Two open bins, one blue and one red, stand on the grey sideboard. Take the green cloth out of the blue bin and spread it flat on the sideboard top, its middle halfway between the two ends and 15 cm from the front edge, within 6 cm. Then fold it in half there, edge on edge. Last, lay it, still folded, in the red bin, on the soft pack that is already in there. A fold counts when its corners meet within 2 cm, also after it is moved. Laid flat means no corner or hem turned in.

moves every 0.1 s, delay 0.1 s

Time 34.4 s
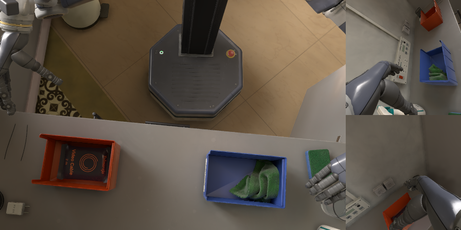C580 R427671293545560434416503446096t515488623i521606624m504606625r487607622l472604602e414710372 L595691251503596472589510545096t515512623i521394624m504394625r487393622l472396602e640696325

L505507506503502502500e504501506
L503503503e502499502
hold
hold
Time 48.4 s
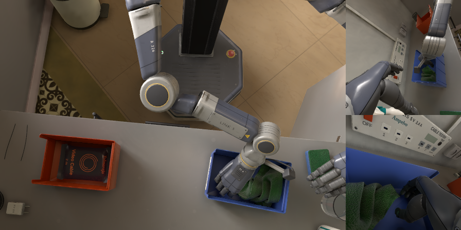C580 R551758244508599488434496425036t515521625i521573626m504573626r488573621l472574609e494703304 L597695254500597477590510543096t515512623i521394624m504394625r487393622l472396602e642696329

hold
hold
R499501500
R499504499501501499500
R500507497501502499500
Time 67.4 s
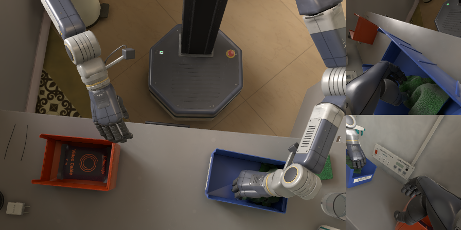C580 R471719284528591469516463408050t515514624i521579625m504579625r488580622l473582609e406681388 L562753241515593465592474471022t515471625i521434625m504435625r488434622l472432609e616707312

L502501501t500495500i500504500m500505500r500505500l500505500
L502500501t500495500i500504500m500505500r500505500l500505500
L502500501t500494500i500505500m500505500r500505500l500505500
L502500501t500494500i500505500m500505500r500505500l500505500
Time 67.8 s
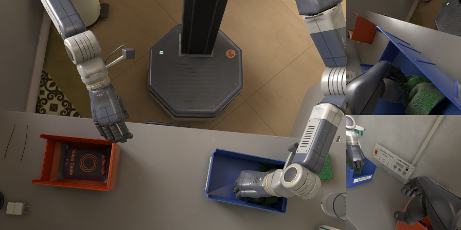C580 R471719284528591469516463408050t515514624i521579625m504579625r488580622l473582609e406681388 L562754241515592465592474471012t515466625i521438625m504440625r488440622l472438609e616708312

L502500501t500494500i500505500m500505500r500505500l500505500
Lt500493500i500505500m500505500r500506500l501506500
Lt500493499i500505500m500506500r500506500l501506500
Lt500493499i500506500m500506500r500506500l500506500
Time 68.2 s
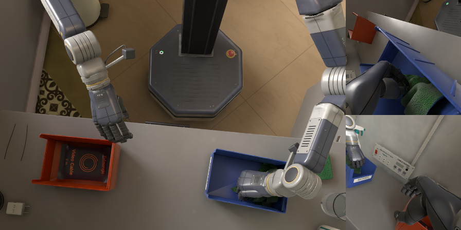C580 R471719284528591469516463408050t515514624i521579625m504579625r488580622l473582609e406681388 L563755241515593465592474471000t515460626i521444626m504446626r488447622l472445609e617708312

Lt500496499i500508499m500507499
Lt500495498m500504498
Lt501486496m500505497
Lt502480494i499507497m501505497
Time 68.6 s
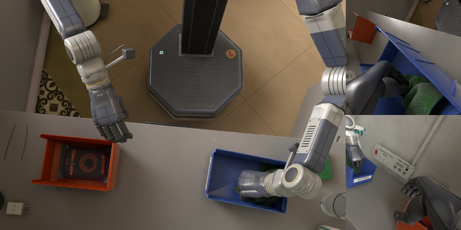C580 R471719284528591469516463408050t515514624i521579625m504579625r488580622l473582609e406681388 L563755241515593465592474471000t514462626i522448626m504450627r488453622l472451609e617708312

Lt502477493i499509496m501506497
hold
hold
L501497501
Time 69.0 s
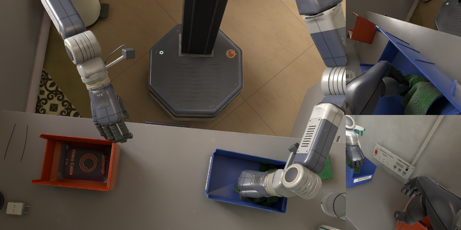C580 R471719284528591469516463408050t515514624i521579625m504579625r488580622l473582609e406681388 L563755241515593465592474471000t514459626i522447626m504448627r488453622l472451609e617708312

L500493502e503494498
L498488504
L497484506
L495480507500499501500
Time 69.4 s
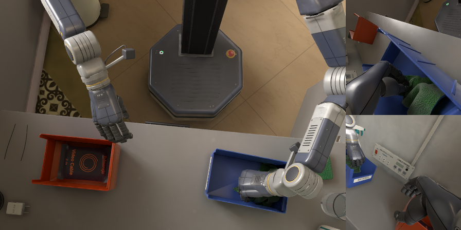C580 R471719284528591469516463408050t515514624i521579625m504579625r488580622l473582609e406681388 L562752241516592465592474471000t514459626i522447626m504448627r488453622l472451609e618706312

L493478507501497503500
L491476508503494505500
L490475509504493507500
L490476509504493507500
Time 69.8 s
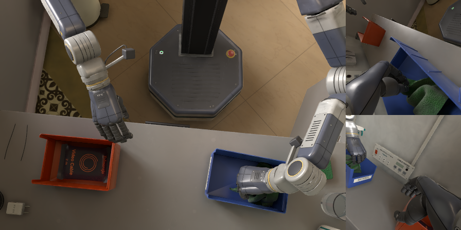C580 R471719284528591469516463408050t515514624i521579625m504579625r488580622l473582609e406681388 L559743244513594468594478475000t514459626i522447626m504448627r488453622l472451609e619705312

L491478508503493507500
L493483506503494505500
L496490505502496503500
L498495503
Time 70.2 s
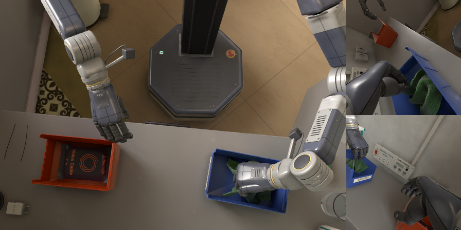C580 R471719284528591469516463408050t515514624i521579625m504579625r488580622l473582609e406681388 L555734248507596474598488484000t514459626i522447626m504448627r488453622l472451609e619705312

L500498501
hold
hold
hold
L499495501500500501500
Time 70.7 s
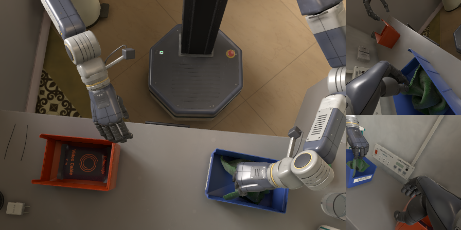C580 R471719284528591469516463408050t515514624i521579625m504579625r488580622l473582609e406681388 L554733248506596474598489485000t514459626i522447626m504448627r488453622l472451609e619705312

L498489502500499501500e501494497
L496481502501497502500e501490495
L494473502501496502500e499488494
L492465503501496503500e498485492
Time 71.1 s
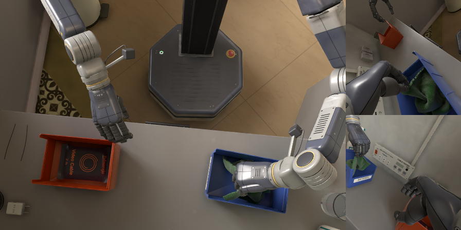C580 R471719284528591469516463408050t515514624i521579625m504579625r488580622l473582609e406681388 L553727248505597476599492488000t514458626i522447626m504448627r488453622l472451609e619702310

L491460503501495504500
L490459503502495504500
L488459503502494504500
L486461504501494504500
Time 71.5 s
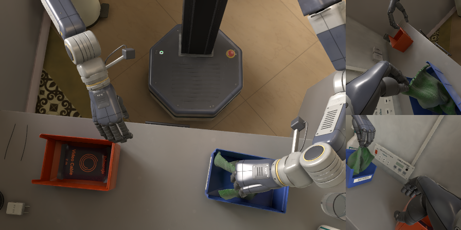C580 R471719284528591469516463408050t515514624i521579625m504579625r488580622l473582609e406681388 L548710249502597478600497495000t514458626i522447626m504448627r488453622l472451609e618695307

L482464506501493504500e493482491
L476468507501492505500e491483491
L471472507501491505500
L468475508501491506500
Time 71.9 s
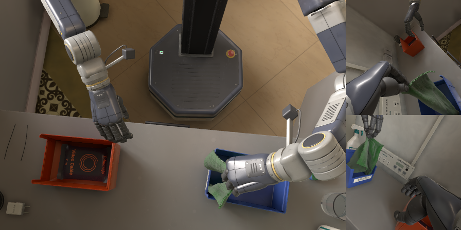C580 R471719284528591469516463408050t515514624i521579625m504579625r488580622l473582609e406681388 L538695251498598480600504506000t514458626i522447626m504448627r488453622l472451609e615688303

L467477508500491506500
L468481511500490506500
L470487513501489506500
L473495516501488507500e494500498
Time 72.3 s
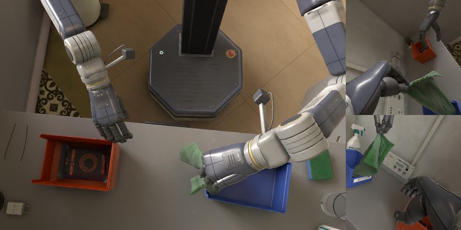C580 R471719284528591469516463408050t515514624i521579625m504579625r488580622l473582609e406681388 L524686255492598480597512521000t514458626i522447626m504448627r488453622l472451609e608684299

L476502519501487507500
L479508522501486507500
L480511523501486506500
L482510521501487506500
